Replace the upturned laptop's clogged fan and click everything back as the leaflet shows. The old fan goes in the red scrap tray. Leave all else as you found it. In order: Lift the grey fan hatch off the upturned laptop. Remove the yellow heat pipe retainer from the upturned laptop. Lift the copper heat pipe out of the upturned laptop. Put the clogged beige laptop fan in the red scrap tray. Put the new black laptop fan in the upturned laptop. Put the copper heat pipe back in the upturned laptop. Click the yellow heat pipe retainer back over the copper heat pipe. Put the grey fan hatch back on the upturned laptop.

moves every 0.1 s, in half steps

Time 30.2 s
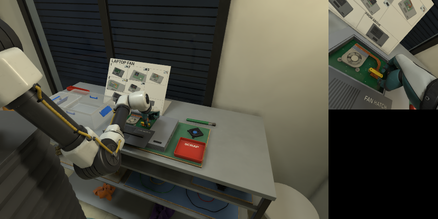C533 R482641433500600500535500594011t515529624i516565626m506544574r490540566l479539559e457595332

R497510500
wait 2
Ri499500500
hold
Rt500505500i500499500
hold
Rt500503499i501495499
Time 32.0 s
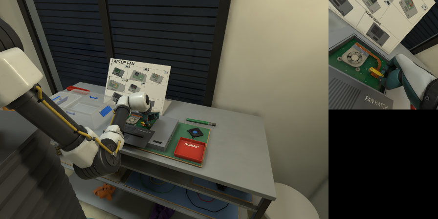C533 R482642433500600500535500594000t515536623i516557624m507544566r490541558l479540553e456596332

R497486500t502517493i503482492m500500497
Rt501515494i503485493m500501498r500501499l500501499
Rt500507498i501492497m500501498r500501499l500501499
Rt500506498i501493497
Rr499501499
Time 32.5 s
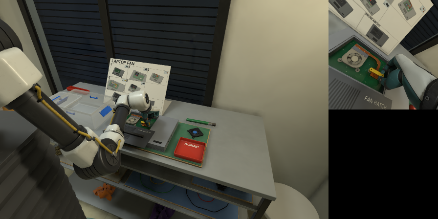C533 R482641434500600500535500594000t516536623i516557624m507545562r490542556l478542551e457595332

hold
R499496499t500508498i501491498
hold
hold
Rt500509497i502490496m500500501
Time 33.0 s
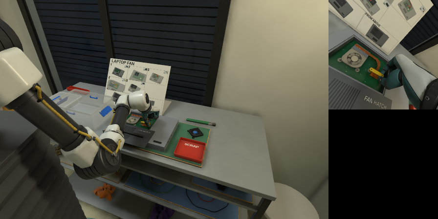C533 R482641433500600500535500594000t516536623i516557625m507545562r490543556l478542551e457595332

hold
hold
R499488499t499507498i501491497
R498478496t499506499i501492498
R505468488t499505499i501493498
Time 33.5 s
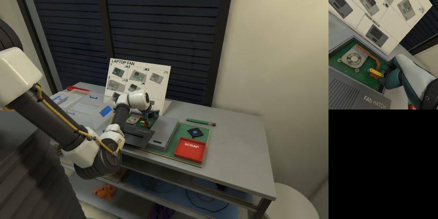C533 R482640433500600500535500594000t515536623i516557624m507545563r490543556l478542551e458595332

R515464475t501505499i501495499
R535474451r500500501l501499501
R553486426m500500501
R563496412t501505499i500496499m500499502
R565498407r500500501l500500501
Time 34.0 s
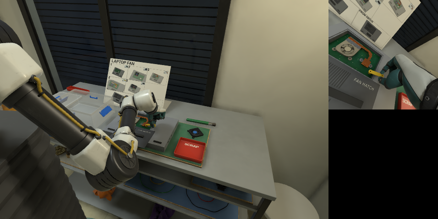C533 R492635421500600500535500594001t514535624i516557625m507545564r490542557l478541552e474585318

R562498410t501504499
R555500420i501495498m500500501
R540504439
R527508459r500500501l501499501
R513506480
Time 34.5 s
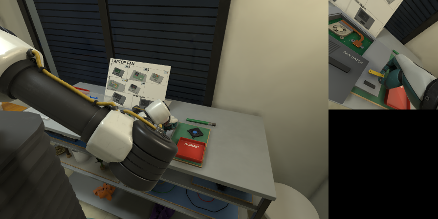C533 R503636404500600500535500594001t515535624i516557625m507544565r490542558l478541553e493560305

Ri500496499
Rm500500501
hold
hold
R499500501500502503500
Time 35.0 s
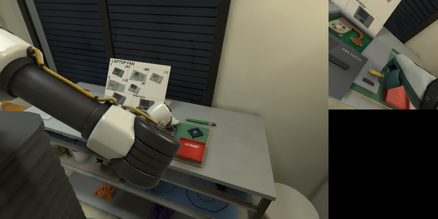C533 R504637403500600500535500594001t515535624i516558625m507544566r490542559l479540553e493558305

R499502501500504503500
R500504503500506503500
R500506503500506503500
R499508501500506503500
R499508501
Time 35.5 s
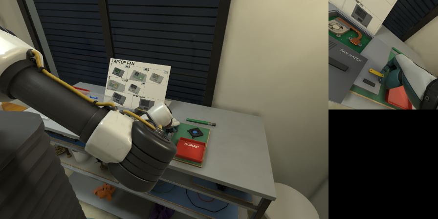C533 R504639404497600500539501592001t515535624i516558625m507544566r490542559l479540553e492562305

R499504501
hold
Rt502507498i501495498
Rt502508498i501493498m500500499r500500499l500501499
Rt502510497i501492497m500500498r500501498
Rt501505499i501496499m500500499r500500499
Rt500499500i500501500m500500501r500500501l500499501
Rt500497500i500503500l500499501
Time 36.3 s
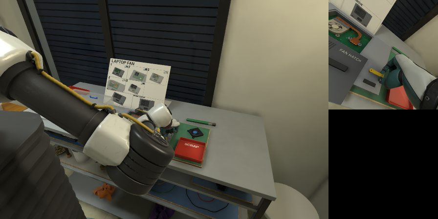C533 R505639404497600500539501592000t515535624i516557625m507544565r490542558l478541552e491563305

Rt500496500i499504500
hold
Rt500497500
Rt500497500i500503500
hold
Rt500497501
Ri499503501
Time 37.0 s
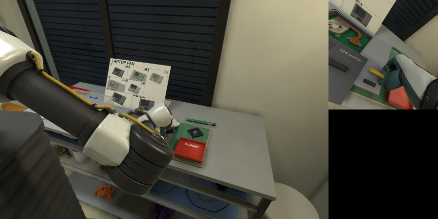C533 R505639404497600500539501592006t515531624i516561624m507544566r490542559l478540553e491563305

Rt500498501i499504501m499499508r500498507l501499506
Rt501504499i500498500m499499507r500498506
Rt501509498i501493498m500500502r500499502l501500502
R497496500t501508498m500500498r500501497
R497478503t500497500i500502500r500500498
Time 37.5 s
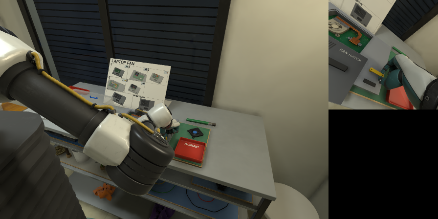C533 R504639404497600500539501592000t516536623i516559624m506543570r490541562l479540557e491563305

R493458507500496500500t499482502i499517502m500500502r500500501l500499501
R482460519501482499500t500473502i499526502r500499503l500500502
R469476531500470500500t500476501i499523501r500499503l500500502
R460492542500462500500m500500502r500500502l500500502
R456496550500458500500m500500502
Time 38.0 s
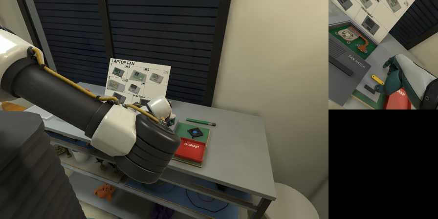C533 R500633408497600500524500597041t515509625i515585626m506543573r490540565l479540559e494559308

R456498550501456499500r500500501
R455496548501456499500
R456496547501456499500
R455496548500456500500
R456498550500456500500
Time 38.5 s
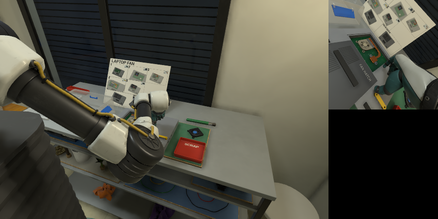C533 R490633420498600500490500599043t515507625i515587626m506543574r490540566l478539560e486573317

R456498550501456499500
R455498548501456499500
R455496548501456499500
R455496548501456499500
R456496547501456499500
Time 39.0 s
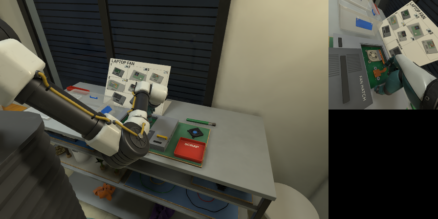C533 R480634431498600500456499590043t515507625i515587626m506543574r490540566l478539560e477583333

R456496547500456500500
R456496547500458500500
R455496548501458499500
R456496547501458499500
R456496547501456499500
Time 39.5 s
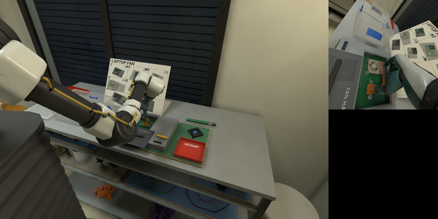C533 R471634442499600500428499569043t515507625i515587626m506543574r490540566l478539560e466586352

R458496545500456500500
R459498541501460499500
R469502534501468499500
R478516521501480499500
R489526509500490500500
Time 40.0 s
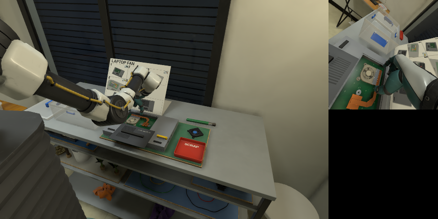C533 R462636452499600500411499545043t515507625i515587626m506543574r490540566l478539560e457581370

R494524500
hold
hold
hold
R497496497
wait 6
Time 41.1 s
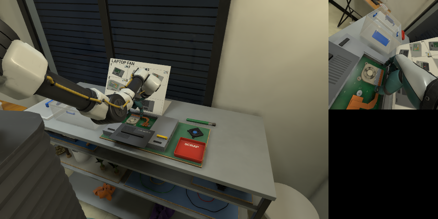C533 R462638452499600500410499544043t515507625i515587626m506543574r490540566l478539560e455581371

R497510497
R497524497
R497530497
R499522499
R497510500
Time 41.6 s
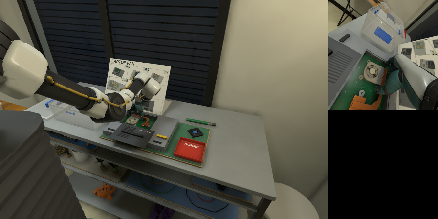C533 R462644452499600500410499544043t515507625i515587626m506543574r490540566l478539560e454580373

R497502497
R497498497
hold
hold
Rt500504500i500496500
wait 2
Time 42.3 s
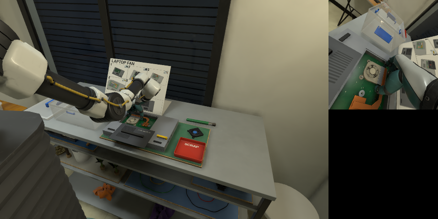C533 R462644452499600500410499544042t515507625i515585626m506543574r490540566l478539560e454580373

Rt500504500i500496500
Rt500504500i500501500
Rt500499500i500501500
Rt500504500i500496500m500500499r500500499l500500499
Rt501507500i501492500m500500497r500500497l501500497
hold
Rt501508499i501492499m500500497r500500497
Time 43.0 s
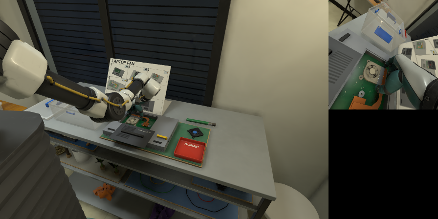C533 R462644452499600500410499544037t515510624i515582626m506543571r490540563l479539557e454580373

R499498499500498500500m500500497r500500497l500500498
Ri500492499m500500497l500500498
Rt500508500m500500497r500500497l500500498
R499496499500498500500m500500497r500500497l501501498
hold
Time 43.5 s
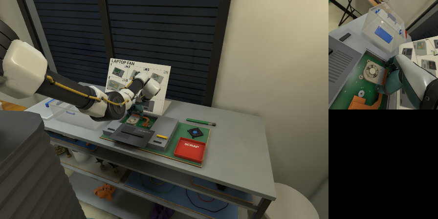C533 R462644452499600500410499543036t516511624i515581625m506544567r490540559l479540554e454580374

R499498499501496499500m500500497r500501498l500501498
hold
R499498499500496500500
Rt498507500m500501499r499501499l500501499
hold
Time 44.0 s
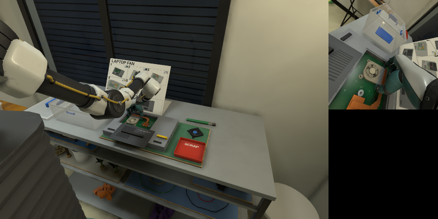C533 R462644452499600500409499541037t516511624i514581625m506544564r490541557l478541552e453579375

R499496499500498500500
Rr500502499
R499496499500496500500
hold
R499494499499498501500
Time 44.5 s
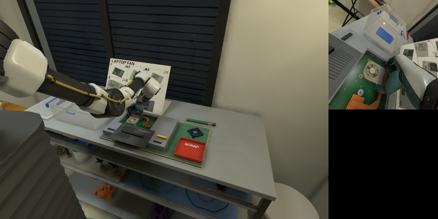C533 R462644452499600499408500540037t516511625i514581625m506545564r490543556l478542552e453578376

R499492499499498501500
R499488499
R500482497
R500472497
R499462499t497507499i502492500
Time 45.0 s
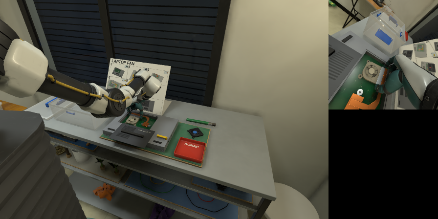C533 R462642452498600498408499539037t516511625i514581625m506545564r490543556l478542552e454578376

R499464499
R497476497
hold
hold
Rt501508500
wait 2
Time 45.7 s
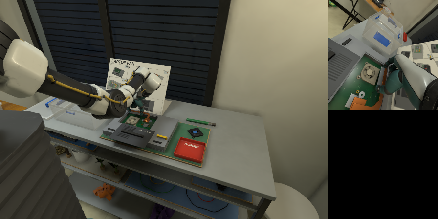C533 R462638452498600498408499539037t513511624i516581626m506545564r490543556l478542552e455578375

Rt502508499
R497494497
hold
hold
hold
R501482496500504500500
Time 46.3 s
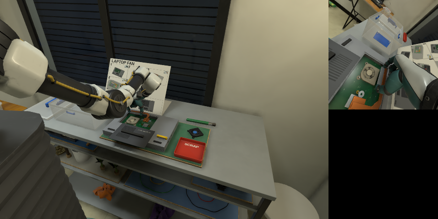C533 R462638452498600499408499539037t514511624i516581626m506545564r490543556l478542552e455578375

R508472494500510500500
R524472489501522499500
R536486487501532499500
R545494484501540499500t502507500i500493499
R546496486501544499500
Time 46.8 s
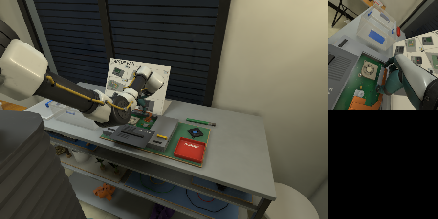C533 R468634450499600499417499555037t515511624i516581626m506545564r490543556l478542552e460581367

R546496483501546499500
R545496484501544499500
R546496483501544499500
R546496486501544499500
R548496484501544499500
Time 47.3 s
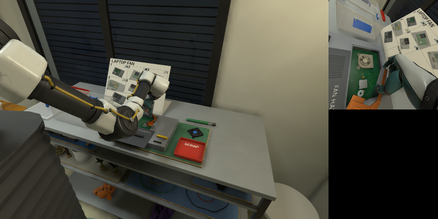C533 R479634447499600500439500579037t516511624i515581625m506545564r490543556l478542552e467584355

R548496484501544499500
R546496483501544499500
R546496486500544497500
R545496484500544497500
R546496486501544496500
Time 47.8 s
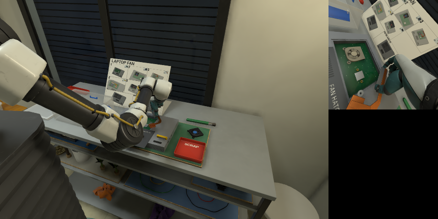C533 R491634444501600500474500597037t516511624i515581625m506545564r490543556l478542552e471584346

R548498484503544497500
R546498486501544499500t499508500
R546496486501544499500
R546496486500544497500
R545496484500544497500
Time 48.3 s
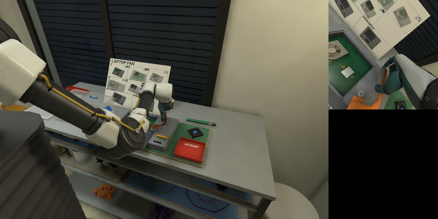C533 R503634441502600501510499600037t515511624i515581625m506545564r490543556l478542552e473584340

R545498484501544499500
R545496484501544499500
R543498486501540499500
R531506490500532497500
R520516494500520497500
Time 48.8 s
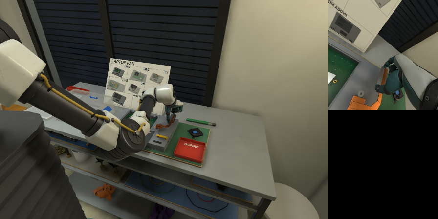C533 R513635437503600501541498591037t515511624i515581625m506545564r490543556l478542552e473584339

R506522497
R501520499500504500500
R499512499
hold
hold
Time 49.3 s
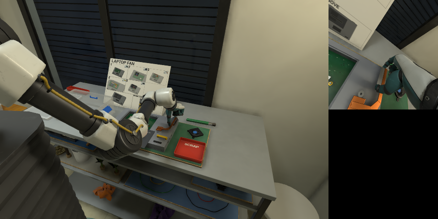C533 R514639437503600501546498589037t515511624i515581625m506545564r490543556l478542552e471586341

Rt501506500i500495500
Rt500502500i500498500
Rt500499500i500501500
Rt500496500i500503500
Rt500495500i500504500
Rt500495500
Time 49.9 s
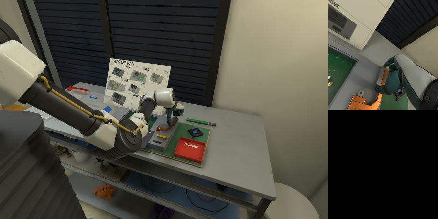C533 R514639437503600501546498589041t515509624i515584625m506545564r490543556l478542552e471586341

hold
Rt499497500
hold
Rt499497500
Rt500498500
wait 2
R496488499
R492478500
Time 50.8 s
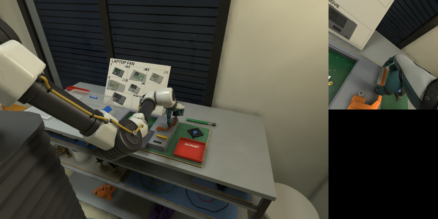C533 R514639437503600500546498589046t515504625i515586625m506545564r490543556l478542552e471586341

R480464504501498499500t500501500i500501500m500500501r500500501l500500501
R461460507t500502500m500499505r500499502l500500503
R428468510500496500500i500501500m500499507r500498506l501498505
R400484513499494501500m500499507r500499504l500499503
R383494514499492504500m500500505
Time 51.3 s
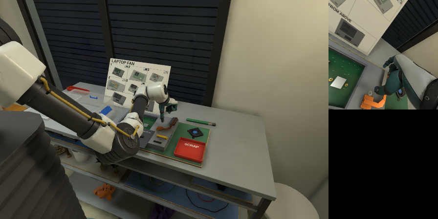C533 R503633439504600501543498590045t515505625i515587625m506543570r490541561l479540556e468588339

R379496515500492503500m500500503r500500502l500500502
R377496517500492503500m500500502
R377498517500494503500r500500502
R379498515499494504500r500500502l500500501
R386498514497492503500r500500502
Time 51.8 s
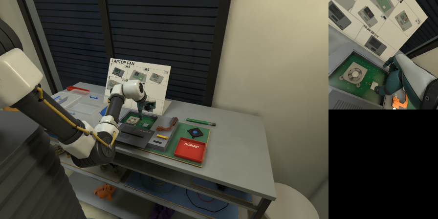C533 R475633442501600501538499592044t515506625i515587625m506543574r490541564l478540558e448597342

R403502513
R425510510500494500500r500499501l501499501
R455526504r500499501
R480532501
R493524499
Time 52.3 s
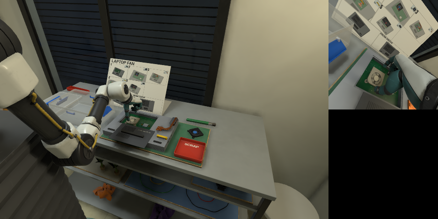C533 R459637445501600500535500594044t515506625i515587625m506543574r490540566l479539559e434600344

R499510499
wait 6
R500498500
hold
hold
R497496500
hold
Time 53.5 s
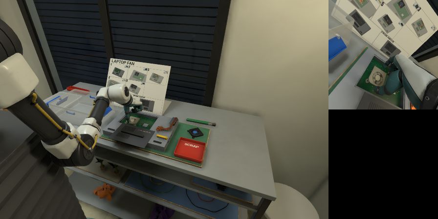C533 R460639445500600500535500594044t515506625i515587625m506543574r490540566l479539559e434600344

R497504500
R497518497
R497526497
R497526497
R499516499
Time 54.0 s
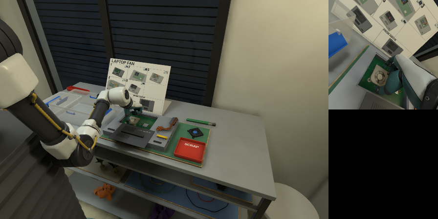C533 R459643444500600500535500594044t515506625i515587625m506543574r490540566l479539559e433600344

R497508500
hold
hold
R499496499
Rt500504500i500495500
hold
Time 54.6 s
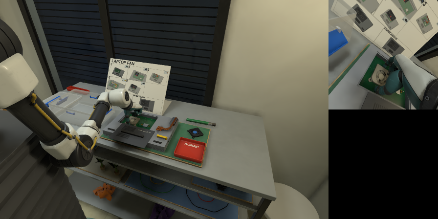C533 R459644444500600500535500594043t515506625i515586625m506543574r490540566l479539559e433600344

Ri500495500
Rt500503500i500499500
Rt500503500i500500501
Rt500503500i500501500
Rt500499500
Rt501503500i501495500r500500499
Rt501507500i501491500m500500497r500500497l500500497
hold
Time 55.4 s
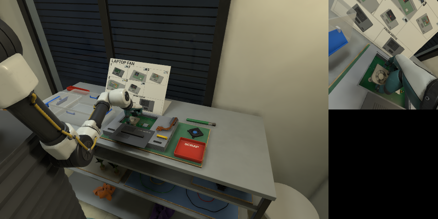C533 R459644444500600500535500594037t515511625i515583626m506543573r490540565l479539559e433600344

Rt500507499i500492499m500500497r500500497l501500497
R497490500m500500497r500500497l501501498
R497482500m500500497l501501498
R497470500m500500497r500500497l500500498
R499460499t501508500m500500497l500500498
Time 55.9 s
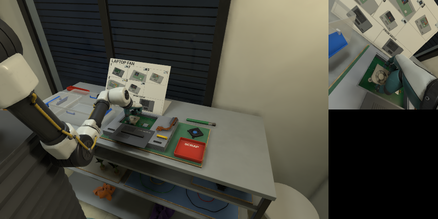C533 R459642445500600500535500594036t515511624i515582625m506543568r490540560l479540554e433600344

R499454499
R499456499m500500497r500501498l500501498
R499470499499500501500
hold
Rm500501499r499501499l500501499
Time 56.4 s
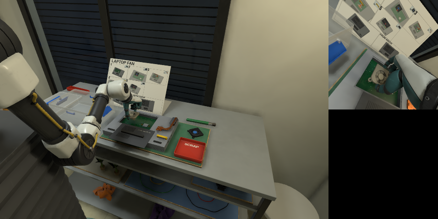C533 R459634444500600500535500594036t515511624i515582625m506543564r490541558l479541552e435600345

hold
hold
R515494487500506500500t500507500r500502499
R536490473500512500500
R562490454501520499500
R580494443501524499500
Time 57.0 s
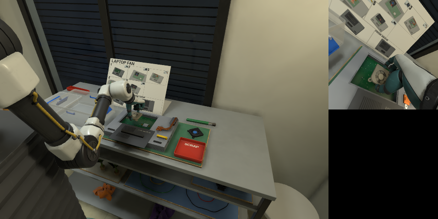C533 R463634442500600500539501592037t515511625i515582625m506544564r490543556l478542551e440600341

R593496433500528500500
R595496430500530500500
R597496429500530500500
R595498430500530500500
R597496432499530499500
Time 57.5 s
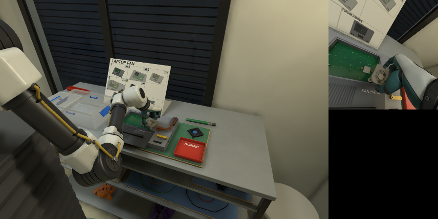C533 R488634425500600500561500579037t515511625i515582625m506544564r490543556l478542551e461594325

R594496432499530499500
R594496432499530499500
R594498432500530500500
R595496433500530500500
R597496432500530500500
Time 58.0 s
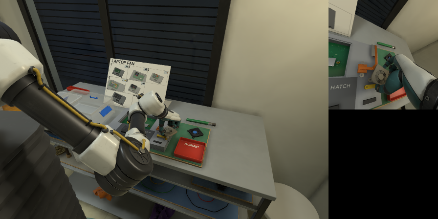C533 R510634409500600500578500562037t515511625i515582625m506544564r490543556l478542551e482576312

R595496433499530499500
R591498435499530499500
R579502445499526499500
R562508457500522500500t499508499i501493500
R536520473
